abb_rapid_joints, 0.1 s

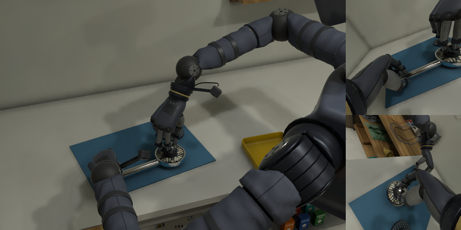R joints 87 26 -102 91 108 -45 -35, 499 20 63, 0 0 -100, -1 100 -1, 21, tips 15 29 124, 24 64 125, 6 66 125, -10 43 56, -22 41 51. L joints 36 51 -48 99 72 -35 8, 568 170 25, 8 -41 -91, -87 41 -26, 13, tips 16 -31 124, 21 -58 125, 5 -60 124, -12 -60 121, -28 -56 109. Torso joints 649. Base. Camera -128 863 926, 48 -65 -58, -80 -60 0
T_ROB_R: MoveAbsJ [87.1,25.8,-101.9,91.4,107.6,-44.6,-35.2], vmax, fine, tool0;
T_ROB_R: g_MoveTo 21.5;
T_ROB_R: Set_thumb [15.1,28.6,124.0];
T_ROB_R: Set_index [24.3,63.9,125.2];
T_ROB_R: Set_middle [5.7,66.3,124.7];
T_ROB_R: Set_ring [-10.1,42.6,55.7];
T_ROB_R: Set_little [-21.8,41.4,50.8];
T_ROB_L: MoveAbsJ [35.9,51.3,-48.4,99.1,71.9,-35.4,8.1], vmax, fine, tool0;
T_ROB_L: g_MoveTo 12.7;
T_ROB_L: Set_thumb [15.8,-31.2,123.8];
T_ROB_L: Set_index [21.2,-58.2,124.9];
T_ROB_L: Set_middle [5.1,-59.7,124.3];
T_ROB_L: Set_ring [-11.9,-59.5,121.5];
T_ROB_L: Set_little [-27.8,-55.8,109.2];
Set_torso [649.3];
Set_base [0.0,0.0,0.0];

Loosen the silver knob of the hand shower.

T_ROB_R: MoveAbsJ [81.2,20.6,-92.8,79.3,115.9,-63.4,-64.3], vmax, fine, tool0;
T_ROB_R: g_MoveTo 6.2;
T_ROB_R: Set_thumb [16.0,47.7,117.7];
T_ROB_R: Set_index [22.4,55.6,122.7];
T_ROB_R: Set_middle [5.9,59.5,122.3];
T_ROB_R: Set_ring [-10.2,42.5,55.7];
T_ROB_R: Set_little [-21.3,41.2,51.0];
T_ROB_L: MoveAbsJ [35.8,51.3,-48.5,99.0,71.7,-35.3,8.4], vmax, fine, tool0;
T_ROB_L: g_MoveTo 0.1;
T_ROB_L: Set_thumb [18.5,-60.8,111.0];
T_ROB_L: Set_index [20.4,-47.8,120.9];
T_ROB_L: Set_middle [4.6,-47.5,118.3];
T_ROB_L: Set_ring [-11.6,-53.9,119.5];
T_ROB_L: Set_little [-27.7,-55.8,109.2];
Set_base [0.3,0.0,0.0];
